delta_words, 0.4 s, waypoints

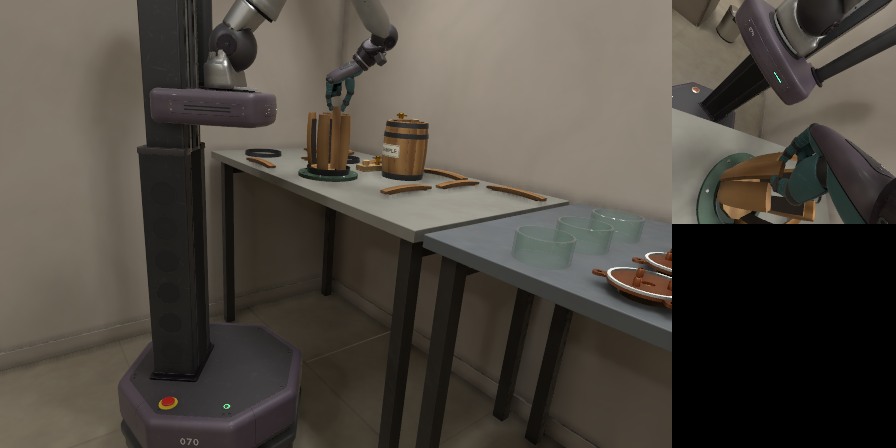R 4 44 1353, -8 95 30, -98 -2 -18, 9, tips 16 29 124, 15 62 126, 7 45 63, -10 43 56, -22 42 51. Base. Camera 1073, 2 29 96, 100 -6 0

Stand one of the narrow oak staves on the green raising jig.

R left 1 up 2 away 5 tipnear 1 ccw 2 tipleft 1 close 9t501509498i502490497m500500500r500500500l501499500 B500500500
